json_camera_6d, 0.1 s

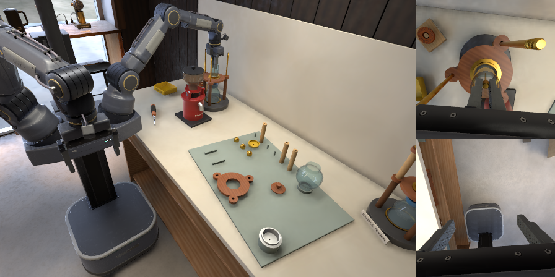R -310 55 679, -4 80 60, -80 33 -50, 110. L 38 -426 1454, 1 78 63, 60 50 -63, 11. Base. Camera 781, 4 -80 -60
{"right": {"position": [-0.310, 0.055, 0.679], "rotation": [0.601, 0.500, -0.624, -0.798, 0.334, -0.502], "gripper": 0.110}, "left": {"position": [0.038, -0.426, 1.454], "rotation": [0.800, -0.383, 0.461, 0.599, 0.500, -0.625], "gripper": 0.011}, "base": [0.000, 0.000, 0.000]}

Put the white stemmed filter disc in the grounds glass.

{"right": {"position": [-0.310, 0.055, 0.679], "rotation": [0.601, 0.500, -0.623, -0.798, 0.334, -0.502], "gripper": 0.110}, "left": {"position": [0.039, -0.439, 1.444], "rotation": [0.800, -0.385, 0.460, 0.599, 0.499, -0.626], "gripper": 0.026}, "base": [0.000, 0.000, 0.000]}
